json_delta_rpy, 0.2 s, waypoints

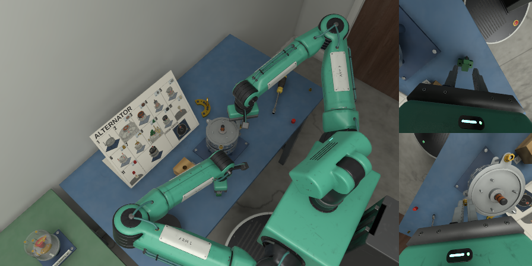R 430 -223 165, 0 0 -100, 71 70 0, 10. L 378 10 59, 0 1 -100, -61 79 1, 36. Camera 146 428 1306, 30 -40 -87, -82 -58 -2

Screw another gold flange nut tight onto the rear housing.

{"right": {"position": {"x": 0.6, "y": -0.2, "z": 0.0}, "rotation": {"roll": -0.2, "pitch": -0.3, "yaw": -0.2}, "grip": 0.00}, "left": {"position": {"x": -0.2, "y": 0.0, "z": 0.1}}}
